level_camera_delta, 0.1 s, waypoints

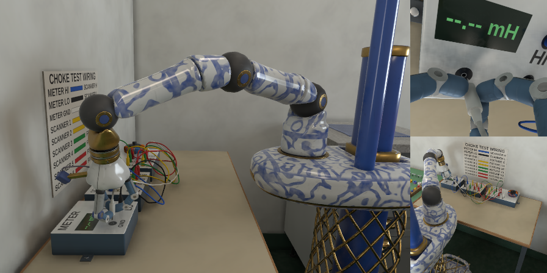R -204 333 673, 1 97 26, 21 -25 94, 6, tips 0 -19 131, 6 3 131, -6 4 130. Base. Camera 1210, 1 21 98, 100 -3 0

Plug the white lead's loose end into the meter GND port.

R501508497500500500494t500508494i494499498m512491486 B500501500
